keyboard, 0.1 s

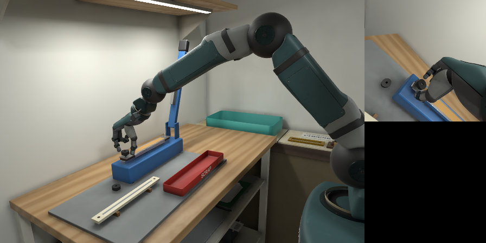R -204 315 830, -4 100 2, -88 -4 48, 26, tips 15 18 124, 15 75 125, 6 44 74. Base. Camera 435, -1 26 97, 100 4 0

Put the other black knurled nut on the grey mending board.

> a1 f1 x14 thumb 0 4 0 index 0 -3 0 middle 0 0 1
